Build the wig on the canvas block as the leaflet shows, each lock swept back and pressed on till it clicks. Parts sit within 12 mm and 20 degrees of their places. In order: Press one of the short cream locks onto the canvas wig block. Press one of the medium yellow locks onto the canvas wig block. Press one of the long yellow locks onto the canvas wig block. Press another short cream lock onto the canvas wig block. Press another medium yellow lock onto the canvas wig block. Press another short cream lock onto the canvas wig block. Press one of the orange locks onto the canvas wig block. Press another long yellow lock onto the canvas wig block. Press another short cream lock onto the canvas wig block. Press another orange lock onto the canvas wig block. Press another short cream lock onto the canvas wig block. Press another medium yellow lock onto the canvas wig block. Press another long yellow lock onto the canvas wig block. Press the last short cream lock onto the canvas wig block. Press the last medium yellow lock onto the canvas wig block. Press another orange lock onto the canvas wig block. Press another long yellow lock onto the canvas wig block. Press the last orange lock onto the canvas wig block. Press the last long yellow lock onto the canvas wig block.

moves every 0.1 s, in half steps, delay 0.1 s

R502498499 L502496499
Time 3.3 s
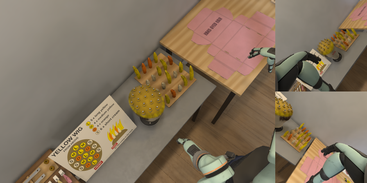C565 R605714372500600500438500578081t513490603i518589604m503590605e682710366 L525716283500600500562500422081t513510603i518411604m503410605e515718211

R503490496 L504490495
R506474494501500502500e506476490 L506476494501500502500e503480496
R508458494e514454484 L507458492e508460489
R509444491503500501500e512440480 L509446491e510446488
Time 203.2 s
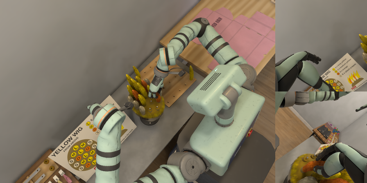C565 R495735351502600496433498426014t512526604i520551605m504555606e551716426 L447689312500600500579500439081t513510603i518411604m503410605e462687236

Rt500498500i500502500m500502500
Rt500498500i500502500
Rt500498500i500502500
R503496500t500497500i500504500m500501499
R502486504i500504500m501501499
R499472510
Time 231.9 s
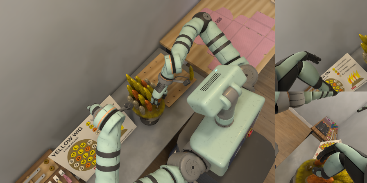C565 R503732346505600498423503436025t513521604i520558605m505559605e558703427 L447690312500600500579500439081t513510603i518411604m503410605e462687236

R561516592500506500500
R557520591500506500500t500499500
R554526591501506501500
R554530591501508501500
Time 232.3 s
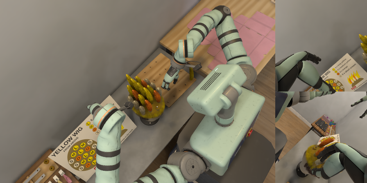C565 R515736367504600497421501439028t513519605i520559605m505560605e583709435 L447690312500600500579500439081t513510603i518411604m503410605e462687236

R554534591500508503500
R553538589500508503500
R553544587501508501500
R551548582501508501500
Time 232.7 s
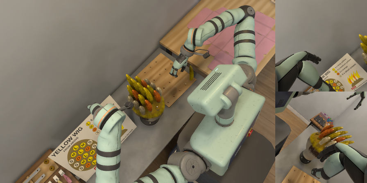C565 R526745387501600497417499444028t513519604i520559605m505560605e612712433 L447690312500600500579500439081t513510603i518411604m503410605e462687236

R548552580502508504500
R547556575502508504500
R548564571501508501500
R547570564501508501500
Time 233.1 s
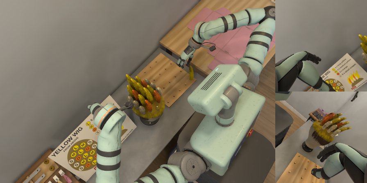C565 R536757404498600496414496450028t513519604i520559605m505560605e628704423 L447689312500600500579500439081t513510603i518411604m503410605e461687236

R542576557503506503500
R539582549503504503500
R529584536501504501500
R522578524501504501500
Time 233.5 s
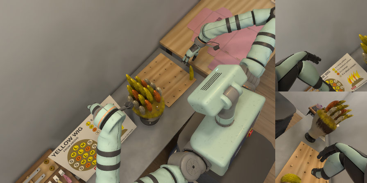C565 R544775416496600497412495454028t513519604i520559605m505560605e630703422 L447690312500600500579500439081t513510603i518411604m503410605e461687236

R514560511
R506538503
R501518499
hold
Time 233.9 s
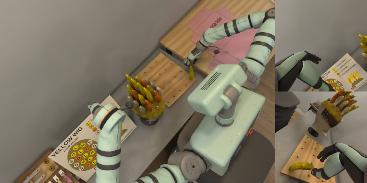C565 R546788419495600497411494455028t513519604i520559605m505560605e629708424 L447690312500600500579500439081t513510603i518411604m503410605e461687236

hold
hold
hold
R503508497
R504520493
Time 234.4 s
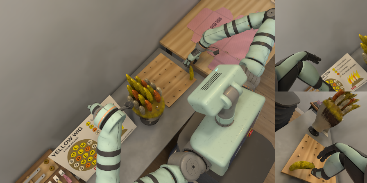C565 R546788419495600497411494455028t513519604i520559605m505560605e629708424 L447690312500600500579500439081t513510603i518411604m503410605e461687236

R507536490
R508546486t500503500i500498500m500498500
R508542483i500499500m500499500
R505530483t500511498i500496500m500496499
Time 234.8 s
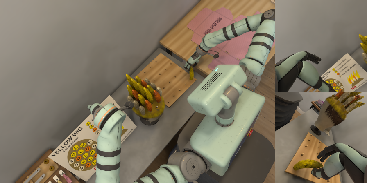C565 R547797417495600497411494455026t513520604i520558605m505559605e628714426 L447690312500600500579500439081t513510603i518411604m503410605e461687236

R505516489t500501500i500500501m500499500
Rt500508498i500496499m500496499
Rt500497501i500499500m500499501
Rt500503500i500497500m500499500
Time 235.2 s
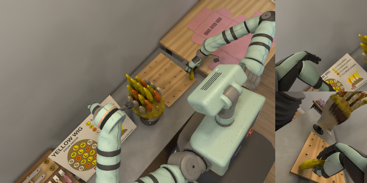C565 R548800415495600497411494455017t513526603i520556605m505556604e628715426 L447690312500600500579500439081t513510603i518411604m503410605e461687236

Rt501511497i499494499m500495499
Rt502521492i499489497m500490496
Rt502520492i499489496m500489496
R501494499t502519492i499488496
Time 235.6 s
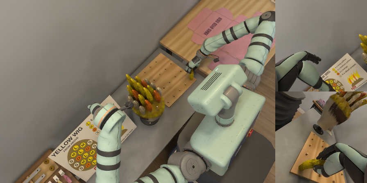C565 R548800415495600497411494455012t513529603i520553605m505555605e628715426 L447690312500600500579500439081t513510603i518411604m503410605e461687236

R499482499m499488495
R499468499t502519492
R494446497
R487428493
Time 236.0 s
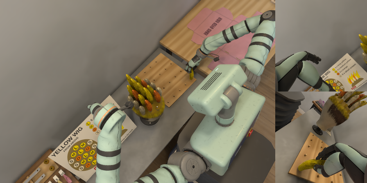C565 R547796415495600497411494455011t513529603i521551604m505554605e629711425 L447690312500600500579500439081t513510603i518411604m503410605e461687236

R474414486500496500500
R464408480500494500500
R456410471499490499500
R451416464499488499500
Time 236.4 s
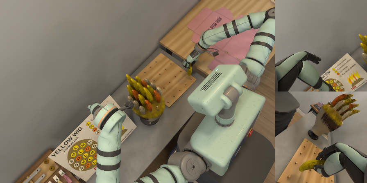C565 R541777412496600497413495452011t513529603i521551604m505554605e628707424 L447690312500600500579500439081t513510603i518411604m503410605e461687236

R451422456497486500500
R451424447497484500500
R451430442497482500500e441532538
R449434437497482500500
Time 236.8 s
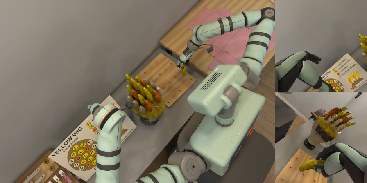C565 R530760401497600496419495442011t513529603i521551604m505554605e619713431 L447690312500600500579500439081t513510603i518411604m503410605e461687236

R450436433497482500500
R453438430497482500500
R456442425497482500500
R457444423497482500500t501517494i498492498m500490496
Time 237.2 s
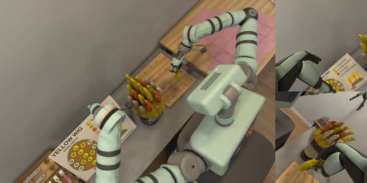C565 R519747386499600494427495431011t513529603i521551604m505554605e598716437 L447690312500600500579500439081t513510603i518411604m503410605e461687236

R459446422497482500500t501519492i498491497m500489495
R459448419496482502500
R459452419496484502500t502521492i498490497m500487495
R459452416499486501500
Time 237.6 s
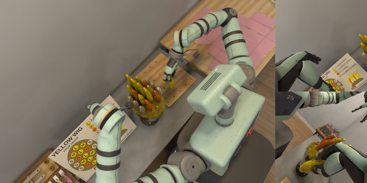C565 R510736369500600492437494422011t513529603i520551605m505554605e575713435 L447690312500600500579500439081t513510603i518411604m503410605e462687236

R459456416499488501500
R457460417497490500500
R456468425499494501500
R456478439
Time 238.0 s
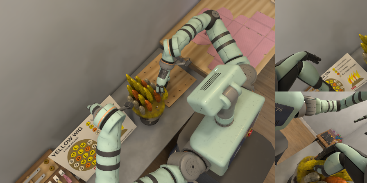C565 R501727350502600492445494417011t513529604i520550605m506554605e554706426 L447690312500600500579500439081t513510603i518411604m503410605e462687236

R461492465
R469504492
R485506505
R497500506499500501500
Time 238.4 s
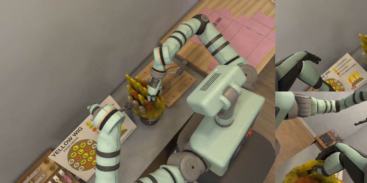C565 R493726344501600492445494417011t513529604i520550605m506554605e548706422 L447690312500600500579500439081t513510603i518411604m503410605e462687236

hold
hold
R504502498497500500500t503522490
R506506500496500499500
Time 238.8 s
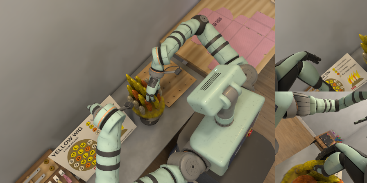C565 R492727344501600491445493417011t513529604i520550605m506554605e548706422 L447690312500600500579500439081t513510603i518411604m503410605e462687236

R504508501
R504508501
R503510500
R503510500
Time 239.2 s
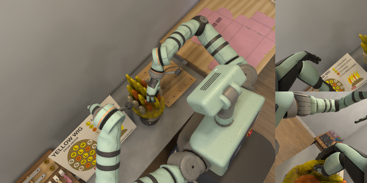C565 R493729344502599489445492417011t513529604i520550605m506554605e548708422 L447690312500600500579500439081t513510603i518411604m503410605e462688236

R504504498500498500500
hold
R503498500
hold
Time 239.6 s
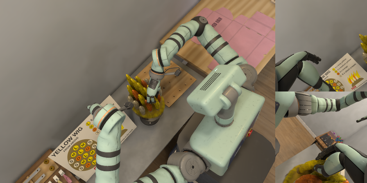C565 R493730344502599489446492417011t513529604i520550605m506554605e548709423 L447690312500600500579500439081t513510603i518411604m503410605e462687236

Rt504525489i497489495m498485493
R503506500t505527487i497487495m498484492
R503514500t505528486
R504516501t503525488i498488495m500486493
R504520501t502521491i499490496m500488494
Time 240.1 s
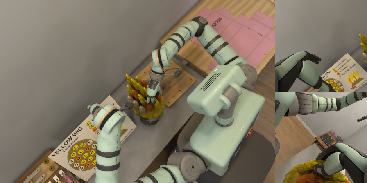C565 R493732344502599489445492417010t514529604i519551605m504553605e548710423 L447690312500600500579500439081t513510603i518411604m503410605e462687236

R503524500t502524489i498488495m500488495
R503528500t502527487i498486494m500486494
R501528499t503528486m500485494
hold
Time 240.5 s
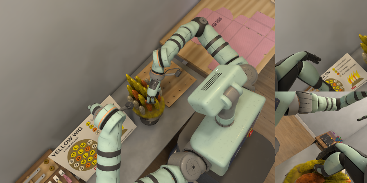C565 R493732344501599489445491417011t514530603i520552605m504554604e548711423 L447690312500600500579500439081t513510603i518411604m503410605e461687236

hold
hold
R503508497t502526488m500485494
R503492497t502525489i498486496m500486495
R501490499t502523490i498488496m501487495
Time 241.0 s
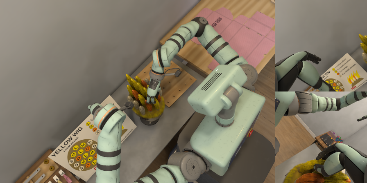C565 R493732344502599489445492417010t514530603i520550604m504554605e548710423 L447690312500600500579500439081t513510603i518411604m503410605e461688236

R504492498
Ri498491496
Rt502523490i498492497
Rt501517493i498494498m499490496
Rt500506498i499498499m500497499
Rt500499500i500501500m500501500
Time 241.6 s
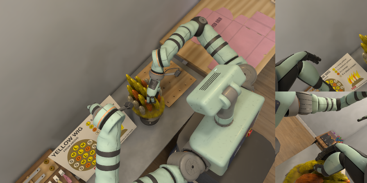C565 R493732344502599489445492417010t514529604i520549605m505554606e548710423 L447690312500600500579500439081t513510603i518411604m503410605e462687236

Rt500499500i500501500
Rt500498500i500502500m500501500
Rt500498500i500503500m500502500
Rt500498500m500503499
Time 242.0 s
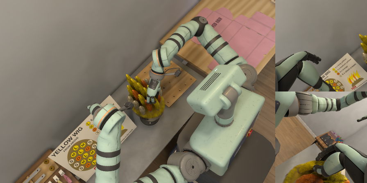C565 R493731344502599489446492417014t514527604i520551604m505556606e548709423 L447690312500600500579500439081t513510603i518411604m503410605e462687236

Rm500502499
Rt500496500i500504500
R513492495t499496500m500499500
R527484492i500504500
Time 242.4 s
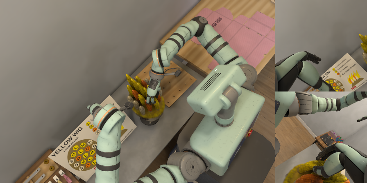C565 R493731344502599489446492417020t514524604i520555605m505559605e548709423 L447690312500600500579500439081t513510603i518411604m503410605e462687236

R542476499
R555472514500502500500i500501501
R562472542501508499500
R565474571503514500500t500496500i500503500m500504500
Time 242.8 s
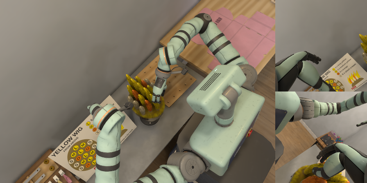C565 R502726346502599490444492417023t513522604i521558605m505557605e557705427 L447690311500600500579500439081t513510603i518411604m503410605e462687236

R570478581504520498500t500490500i499509500m500509500
R575478575506526497500t500487500i500513500m500512500e624478524
R579478559507524498500i500510500
R576478542506518497500i500505500
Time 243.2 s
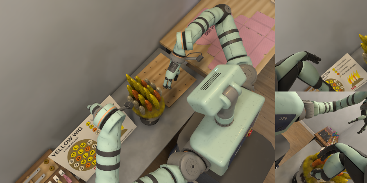C565 R517722362500600493431495427043t513512604i520568605m505567605e583701433 L447690312500600500579500439081t513510603i518411604m503410605e462688236

R557484527503510497500
R539490518
R520494508
hold
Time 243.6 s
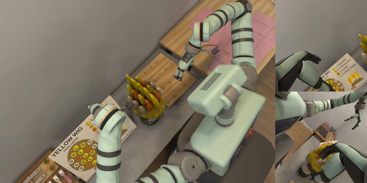C565 R528719368500600494427496432049t513508604i520571605m505570605e595700433 L447690312500600500579500439081t513510603i518411604m503410605e461688236

hold
hold
hold
hold
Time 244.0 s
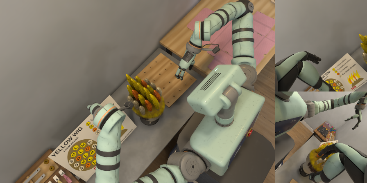C565 R528719368501600494427497432049t513508604i520571605m505570605e595700433 L447690312500600500579500439081t513510603i518411604m503410605e461688236

R503498500
hold
hold
hold
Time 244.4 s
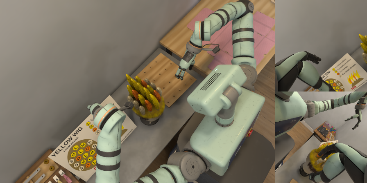C565 R528719368501600494427497432049t513508604i520571605m505570605e595700433 L447690312500600500579500439081t513510603i518411604m503410605e461688236

hold
hold
hold
hold
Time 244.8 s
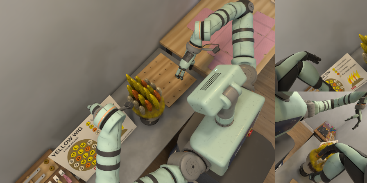C565 R528719368501600494427497432049t513508604i520571605m505570605e595700433 L447690312500600500579500439081t513510603i518411604m503410605e461688236

done
